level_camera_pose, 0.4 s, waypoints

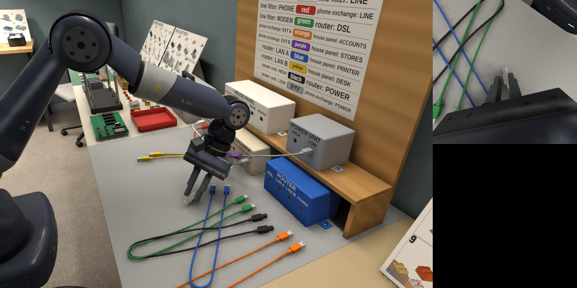R -55 461 592, -41 88 -24, -88 -32 36, 17. Base. Camera 486, 0 48 88, 100 -1 0
R486615398459588476412468536017 B500500500

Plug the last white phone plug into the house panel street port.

R485617398459588476412469536017
